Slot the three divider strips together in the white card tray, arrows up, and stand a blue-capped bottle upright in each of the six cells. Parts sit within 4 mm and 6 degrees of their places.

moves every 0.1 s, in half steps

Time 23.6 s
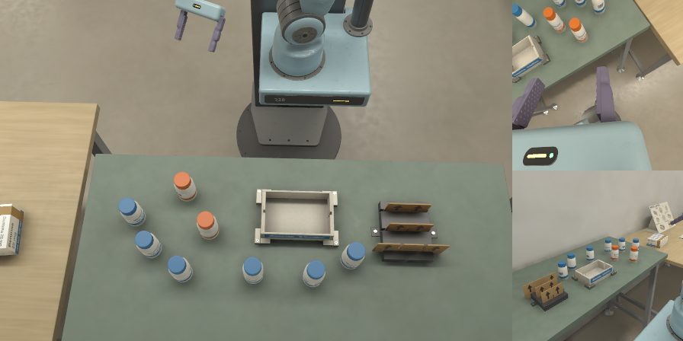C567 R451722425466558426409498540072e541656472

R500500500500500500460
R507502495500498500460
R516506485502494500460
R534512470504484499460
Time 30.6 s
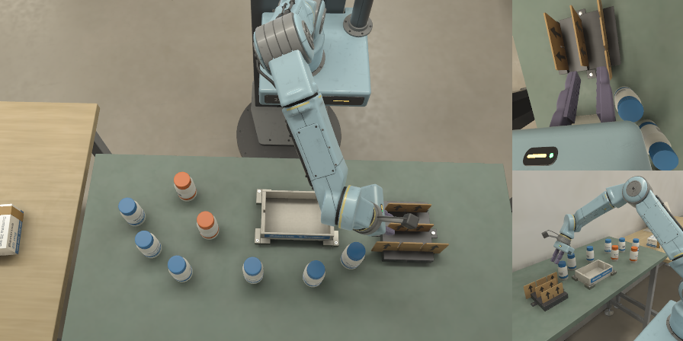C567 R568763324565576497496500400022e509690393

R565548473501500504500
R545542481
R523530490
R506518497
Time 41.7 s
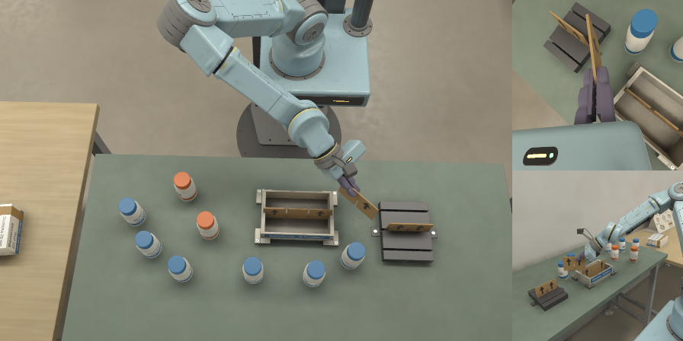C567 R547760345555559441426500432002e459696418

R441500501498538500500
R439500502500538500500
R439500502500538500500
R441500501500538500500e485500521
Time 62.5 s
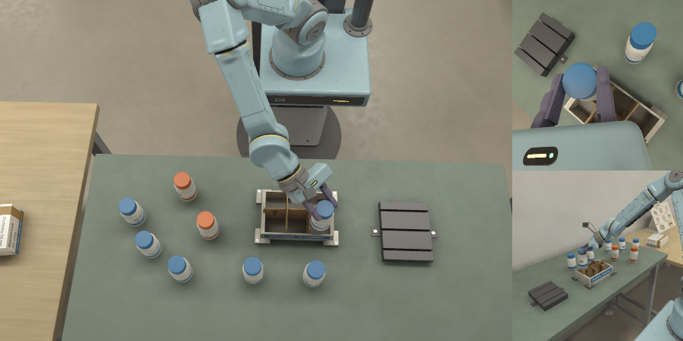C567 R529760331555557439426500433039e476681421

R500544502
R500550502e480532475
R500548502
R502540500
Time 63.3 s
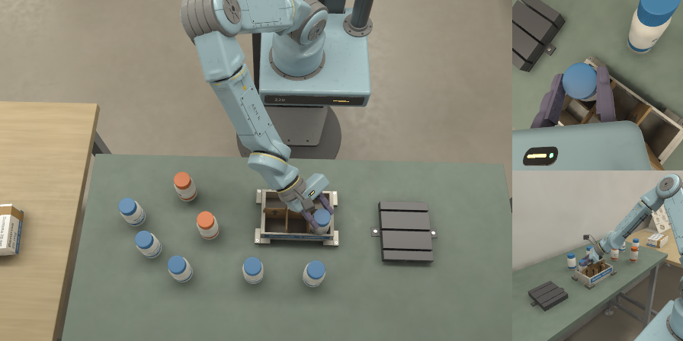C567 R529776331555557439426500433039e473689413

hold
R500502500500500500510
R500500500500500500509
hold
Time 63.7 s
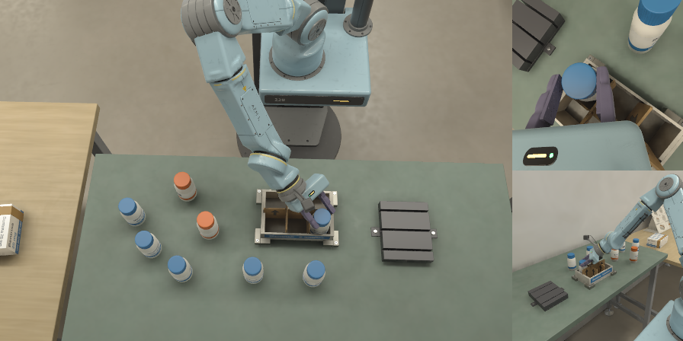C567 R529776331555557439426500433048e473689412

R500500500
R500500498
R498490498
R497478496
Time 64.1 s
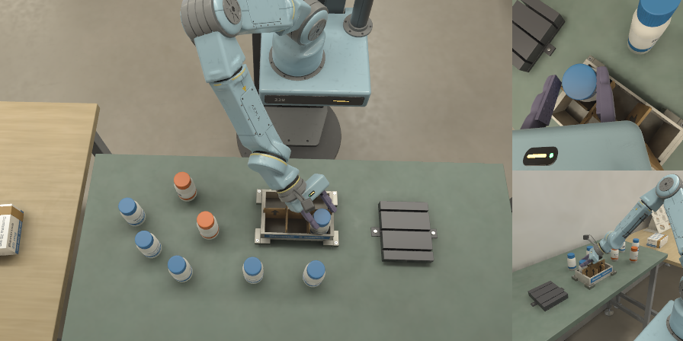C567 R529775331555557439426500433048e473689413

R496460490
R495448483e497486521
R490448461500506500500
R488456435500514500506
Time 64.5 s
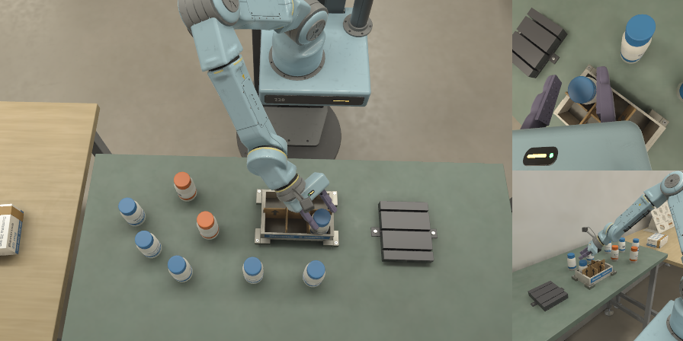C567 R527765326554557438425500434048e473685416

R484474415500520498500
R479488406498522498500
R480506412500518500500
R482518424500514500500
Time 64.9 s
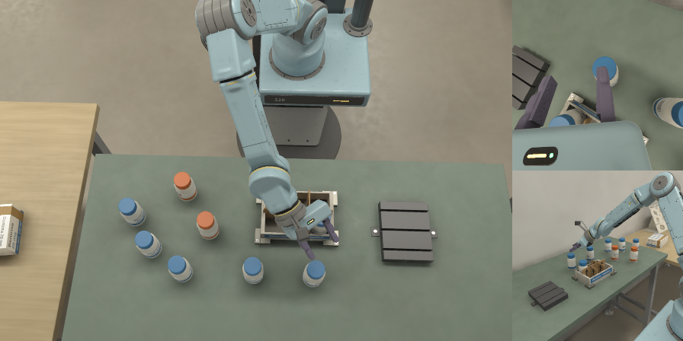C567 R524762310547556431417500444054e482687408

R490522451500510500500
R492524477
R497516494
hold
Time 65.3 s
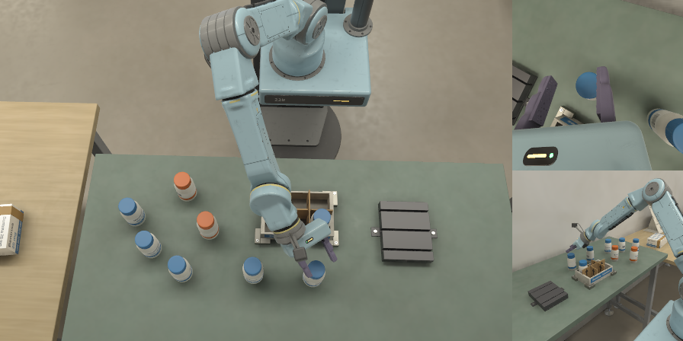C567 R522766301543556429414500449054e481692402

hold
hold
R502514500498500500500
R502528500
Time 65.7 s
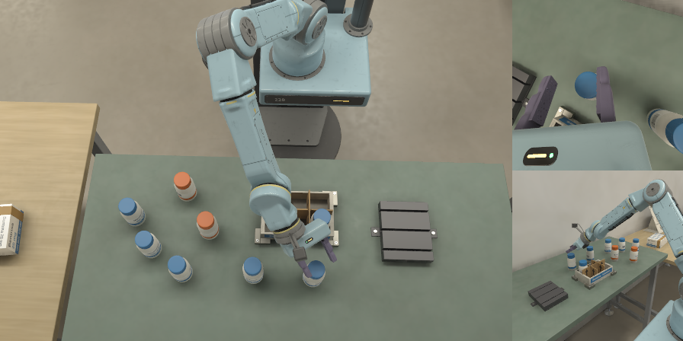C567 R523768301543556429414500449054e478695402

R498538500e486524488
R504536501e525500482
R506530501e530496483
R500524502500500500460e520498489
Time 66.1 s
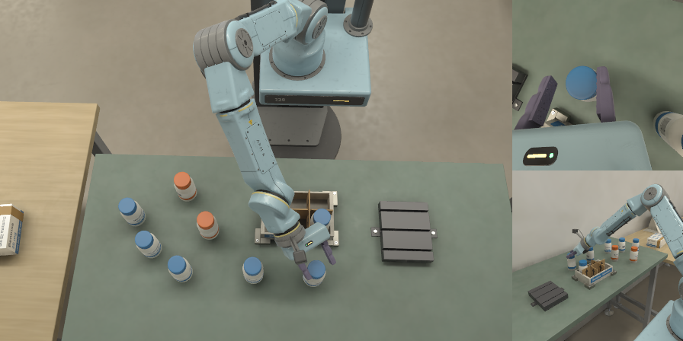C567 R523775301542556429414500449054e479698399

R500512502500500500460e513498494
R500506502500500500460e506498497
R500502500500500500460e502500498
R500502500500500500490e500502500
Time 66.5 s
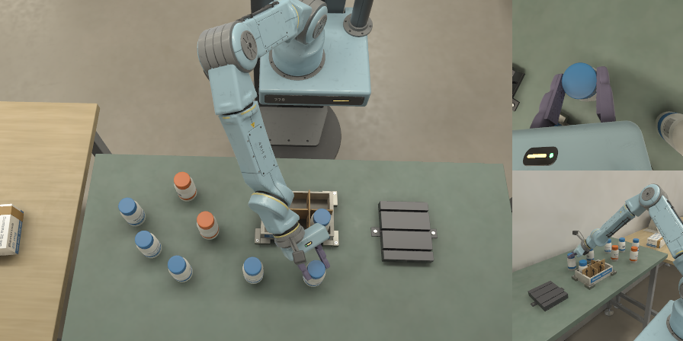C567 R523777301543555428414500449039e480697398

R500502500500500500490e500502500
R500502500500500500490e502500498
Re502500498
hold
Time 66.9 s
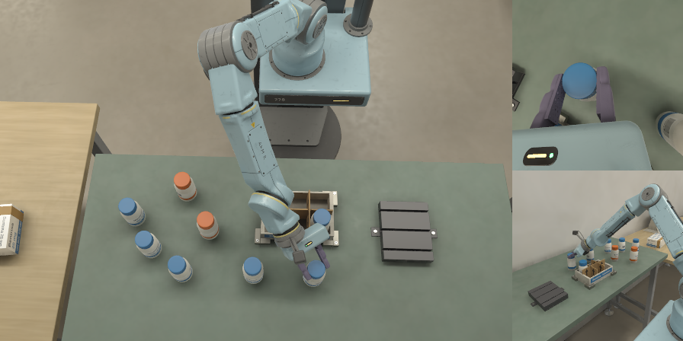C567 R523777301543555428414500449039e480697398

hold
hold
R500490500
R500476500
R500460500e471500519
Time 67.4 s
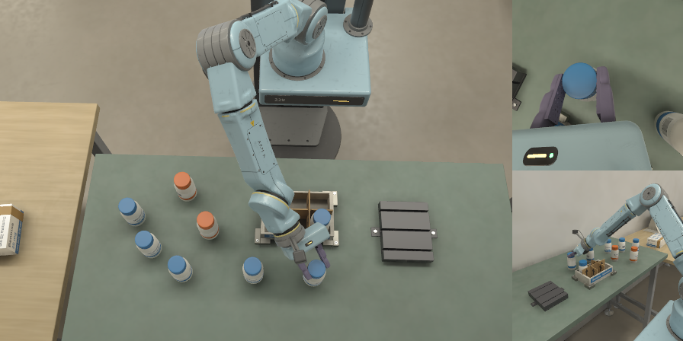C567 R523774301543555428414500449039e479697399

R500454498e473496521
R498452498e513472516
R500444500e558442519
R501420506e583424527
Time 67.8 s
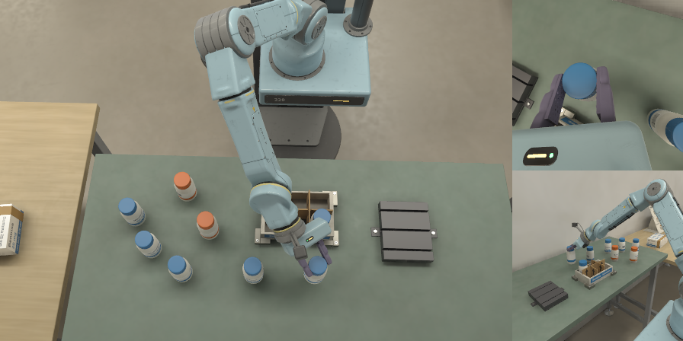C567 R523764301543555428414500449039e482691403

R498400511e583422539
R493394517e572428547
R491402530502498500500e551440555
R487414547500490500500
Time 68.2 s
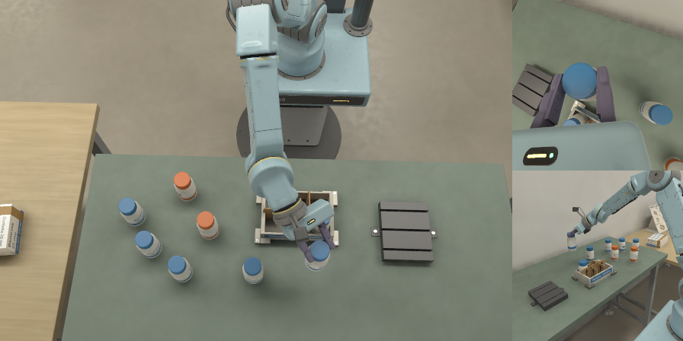C567 R522742305543556429415500448039e497675414

R484432567500484500500
R479470586500480500500
R478510591500478498500
R480548580498482498500
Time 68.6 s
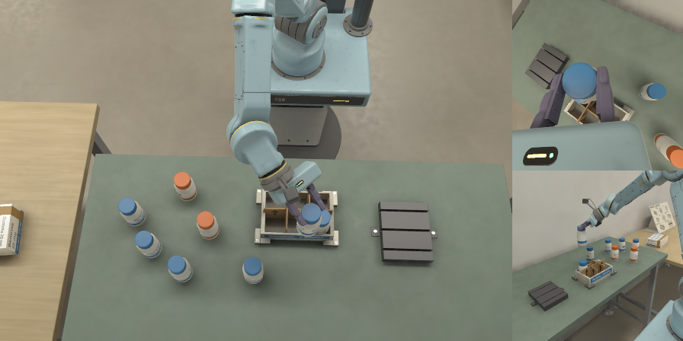C567 R517734323553556436423500437039e496668428

R487572559500488498500
R491586534
R494580515
R499558504
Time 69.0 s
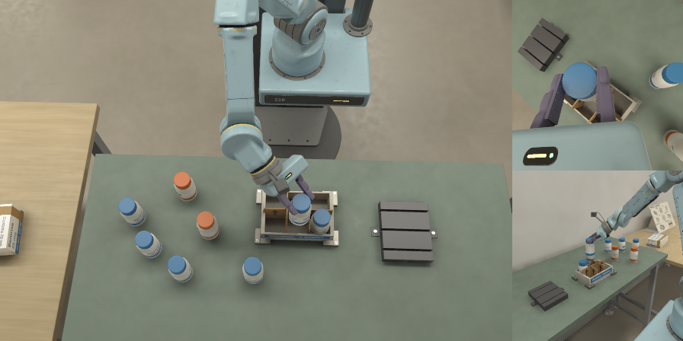C567 R515751331556555438426500433039e488671426

R502534502
R500512502
hold
hold
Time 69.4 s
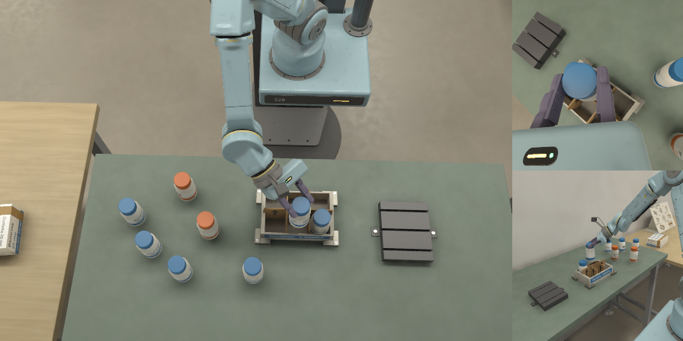C567 R515755332556555438426500433039e486673424

hold
R500504500500500502500
R500508500
R500512500
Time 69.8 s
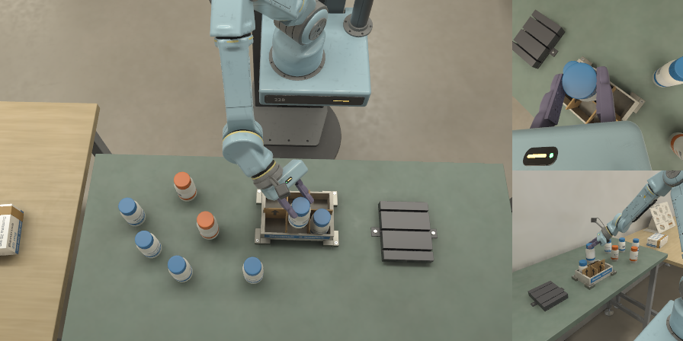C567 R515756332556556438426500433039e486673424

R500514500
R500518500
R500524502e478516491
R500536502
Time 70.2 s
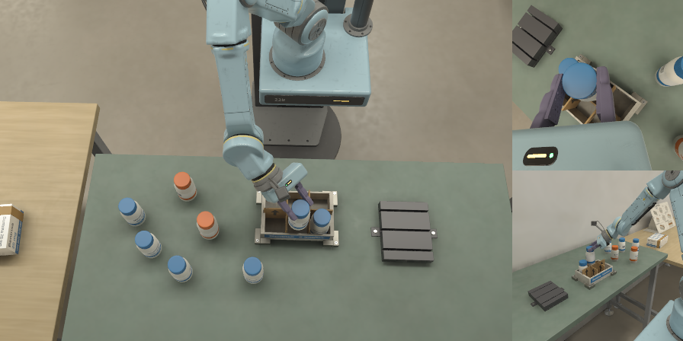C567 R515761332556556438426500433039e483676422

R500544500
R500550500
R500548500
R500538502
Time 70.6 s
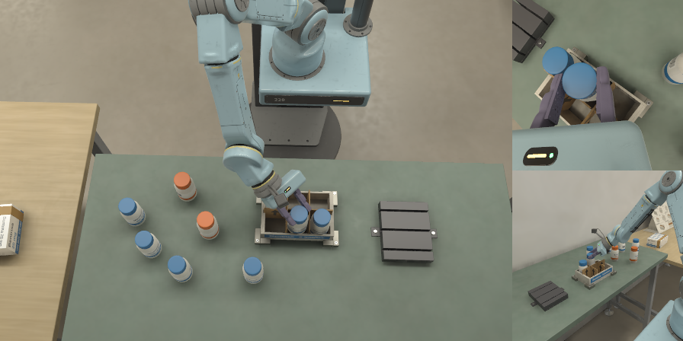C567 R515772331556555438426500433039e477682417

R502530502500498500500
R500520500
R500512500500500500500
R500506500
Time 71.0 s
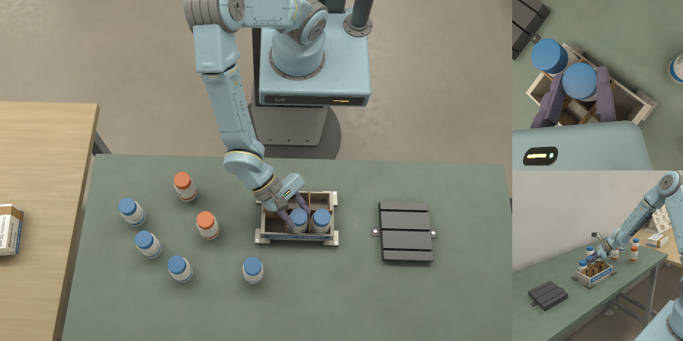C567 R515776331556556439426500432039e475685415

hold
hold
R500500500500500500510
R500500500500500500509
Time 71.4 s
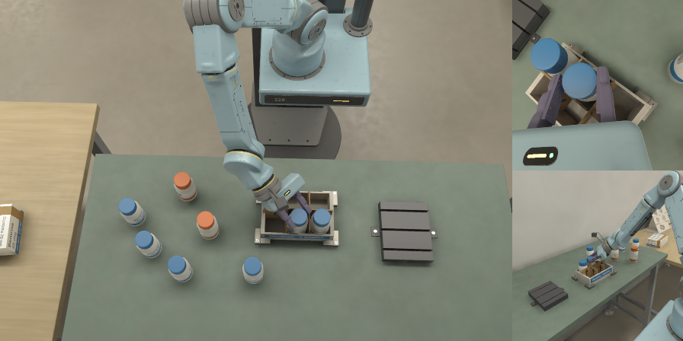C567 R515776331556556439426500432047e475686415

hold
hold
R500498500
R498488498
R495472497
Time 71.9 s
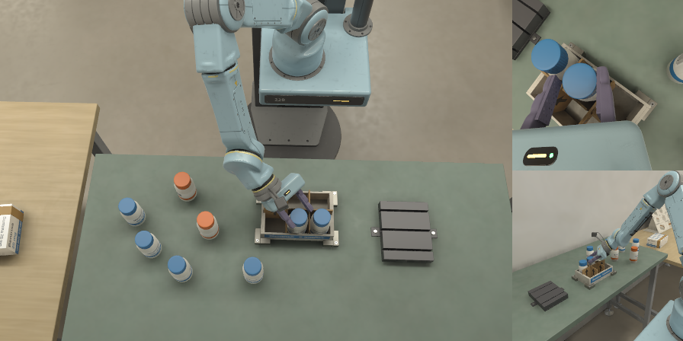C567 R515775331556556439426500432048e475685415

R491450491
R481434483500502500500
R464438467500512500500
R450454453500522500506
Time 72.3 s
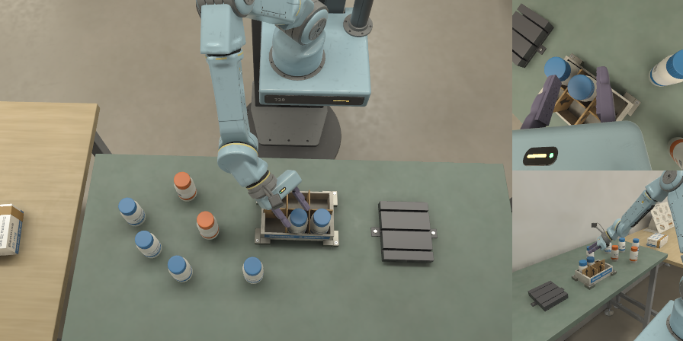C567 R511763328554556437424500435048e481679419

R434472440500530500500
R426486433500536500500e495514483
R426500433500538500500
R429510438500534500500
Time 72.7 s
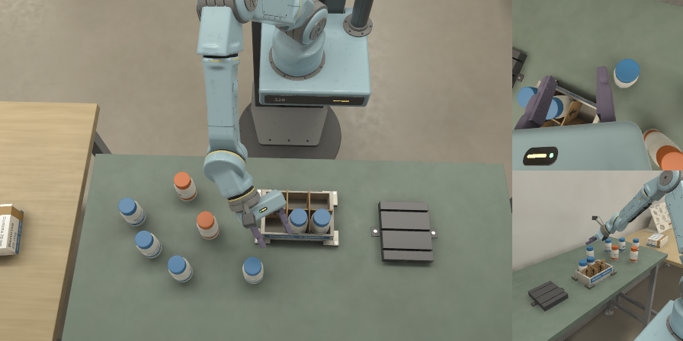C567 R496759314537556426410500456054e481681416

R439522445500526500500
R451532457500518500500
R472534476
R491530491
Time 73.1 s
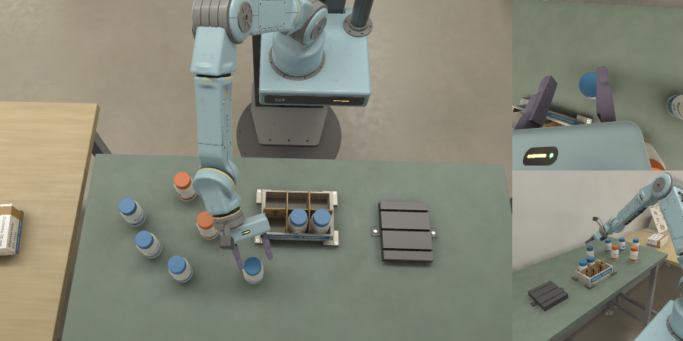C567 R486764304527556421405501468054e478687410

R498516498
hold
hold
R500516500
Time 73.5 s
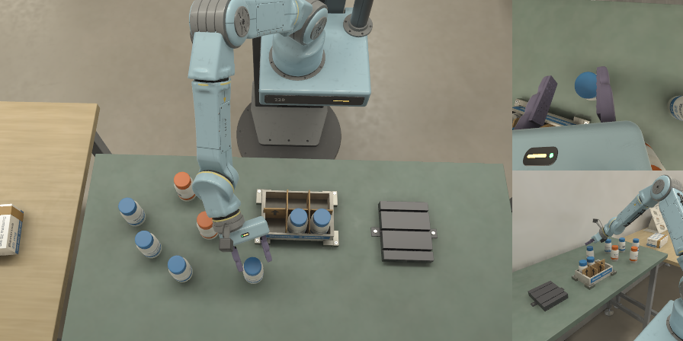C567 R485766304526556421405500468054e477689409

R500530500500500502500
R500538500
R502538502
R502532500
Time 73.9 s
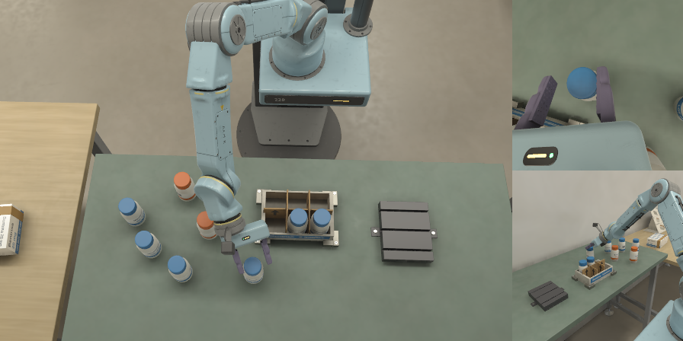C567 R485774304526556421405500468054e475692407

R502522500500500500460e491514493
R502512502500500500460
R500506502500500500460
R502502500500500500460
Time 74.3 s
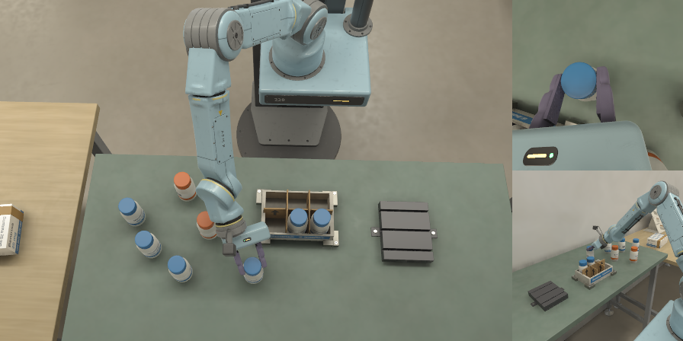C567 R486777304526556421405499468040e474694406

R500500500500500500490
R500500500500500500490
R500500500500500500490
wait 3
R500488500
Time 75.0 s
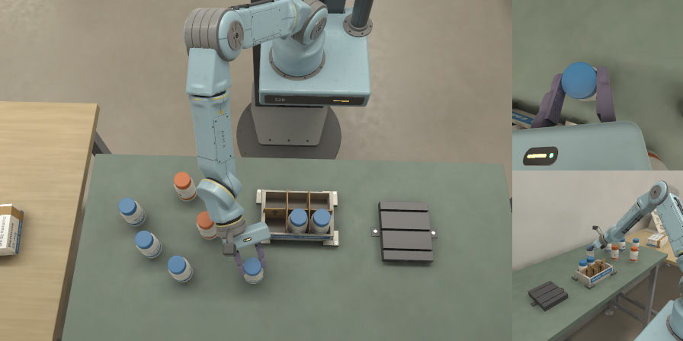C567 R486777304526556421405499468039e474694406

R500472500
R500444500
R500422500
R500408500
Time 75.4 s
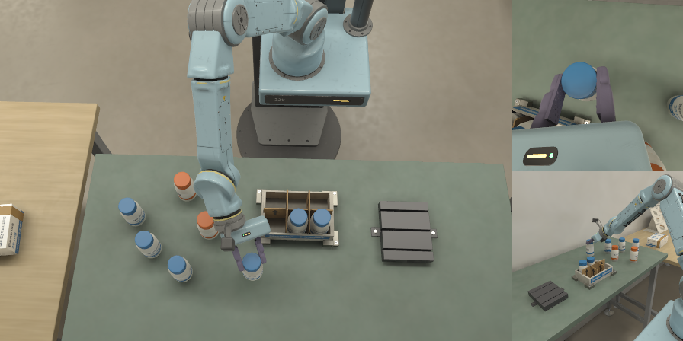C567 R486763304526556421405499468039e476688410

R500400498
R500396498
R505400503
R519408517500496498500
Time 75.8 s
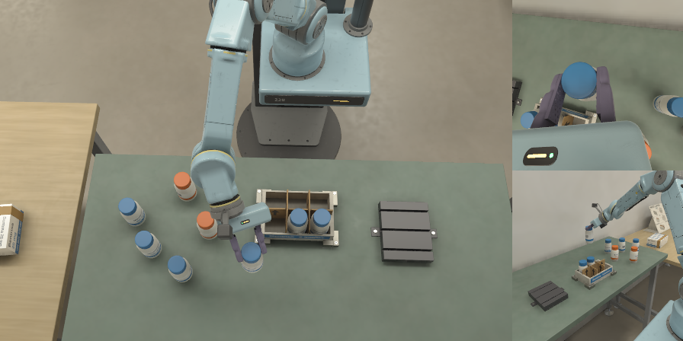C567 R487741305527556422405500468039e489677415

R538420532500490498500
R557454552500484500500
R573480565500480500500
R580496572500478500500
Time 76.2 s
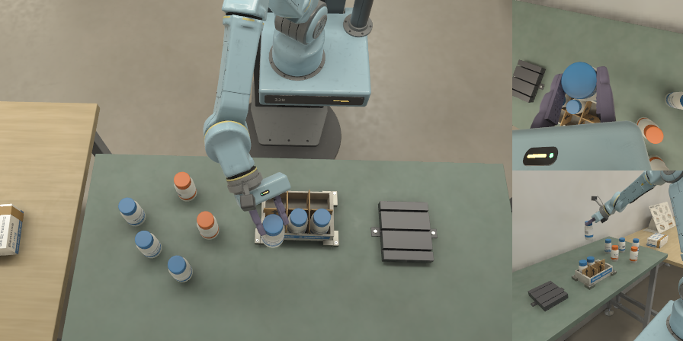C567 R500732317536556425410500457039e496669425

R581500574500476500500
R583502574500476498500
R580502572500478498500
R580506572500476500500
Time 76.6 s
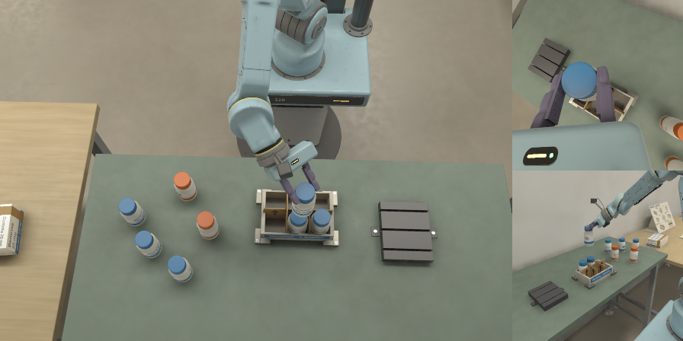C567 R517733333548555432419500442039e502663436

R578514570500476500500
R562542557502482500500
R541572538502490500500
R521586519500494500500e462520464
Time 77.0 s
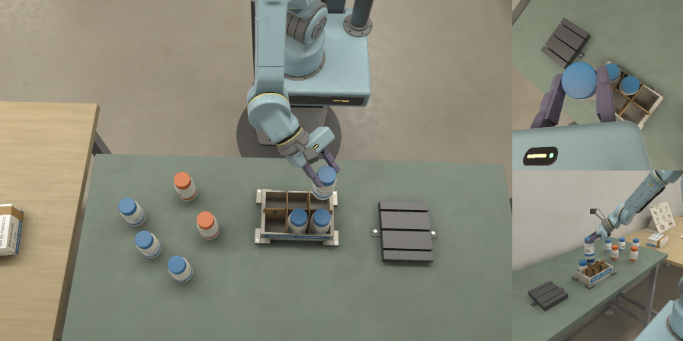C567 R529744344556556438426500433039e505661438

R507582507
R498562502
R500536500
R500516502
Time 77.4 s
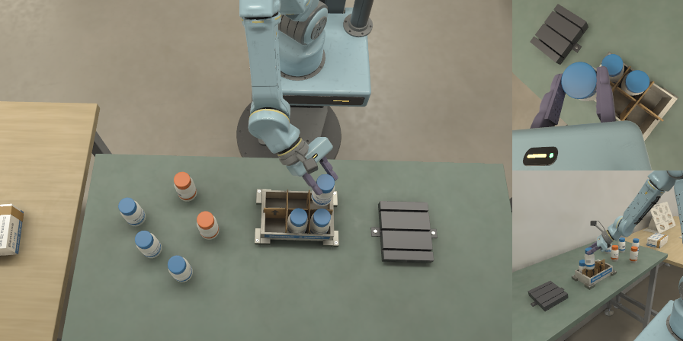C567 R529755345556556439426500432039e497666431

hold
R500500500
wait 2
R500504500
R500508500
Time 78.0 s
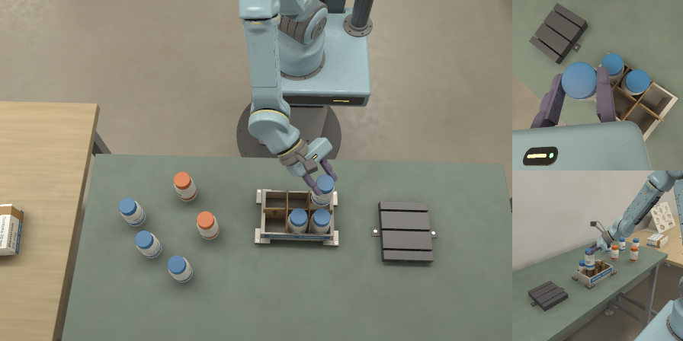C567 R529756344556556439426500433039e497666430

R500512500
R500514500
R500518500
R500524502
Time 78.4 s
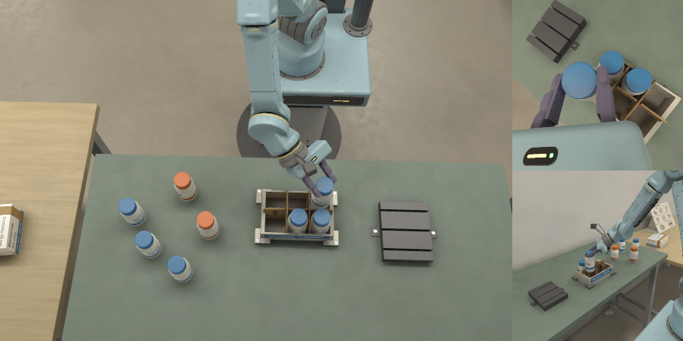C567 R529759344556556438426499433039e496668428

R500536502
R500544500
R500550500
R500548500
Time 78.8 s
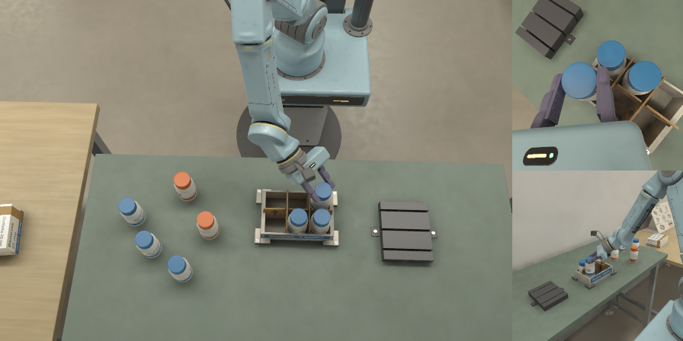C567 R529768344556556438426500433039e492672421

R500540502
R500530502
R500518500
R500512500
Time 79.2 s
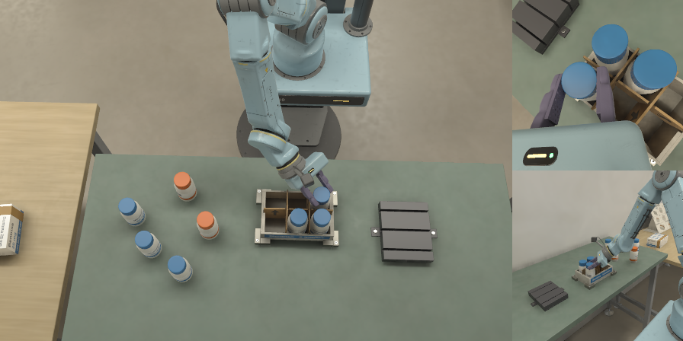C567 R529775344556556438426499433039e490676416

R500506500
hold
hold
R500500500500500500510
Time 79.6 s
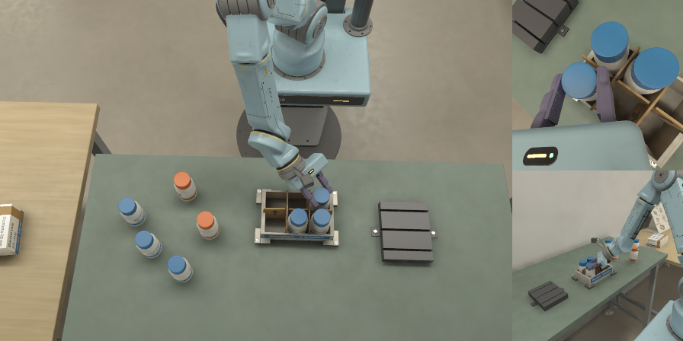C567 R529776344556556438426499433039e490677415

R500500500500500500509
hold
hold
R500494500
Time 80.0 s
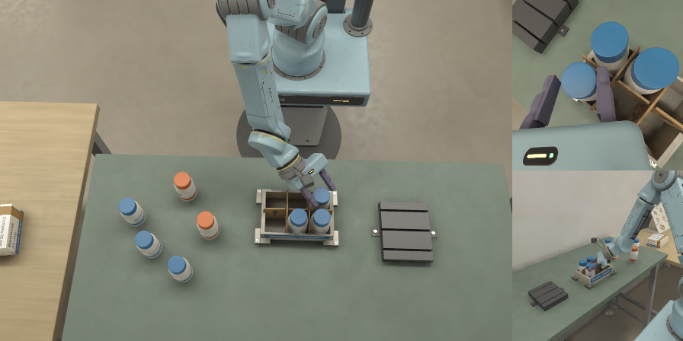C567 R529776344556556438426499433048e490677415

R498482498
R491460495e499482531
R485438492
R463436484500506500500
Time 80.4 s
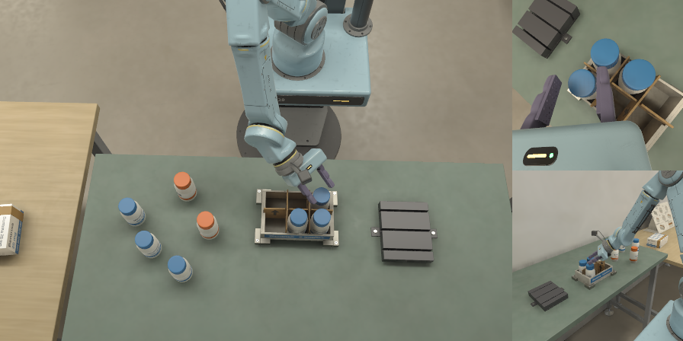C567 R527766343555556438426499433048e491673421

R434454470500516500500
R408476460500522500506
R400492457500522500500
R402498457498522498500
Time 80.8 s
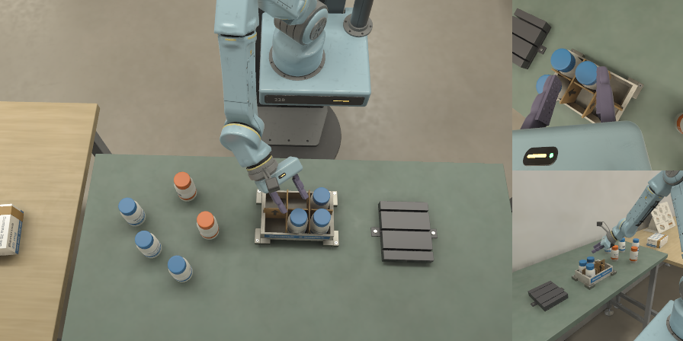C567 R507761335545556430416500445048e489672425

R402500457498522498500
R400500459500522500500e466520491
R400500459500522500500
R398500458500522500500
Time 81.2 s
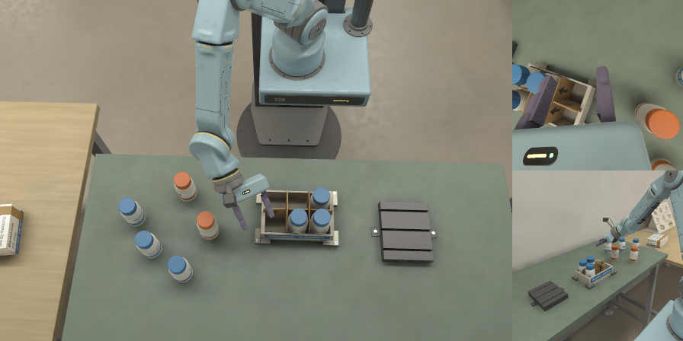C567 R485761325534555424408500460054e481676422

R402500457498522500500
R400500457498522500500
R396500458500524500500
R400500459500522500500
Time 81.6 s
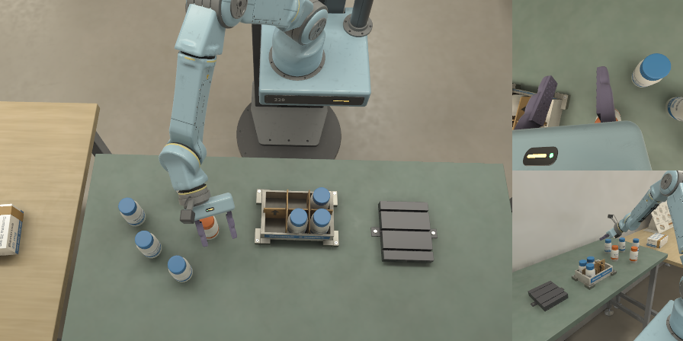C567 R463761316521555419403500476054e476682418

R400500457498524500500
R405506461498522500500
R413514463500520502500
R437520474500514500500
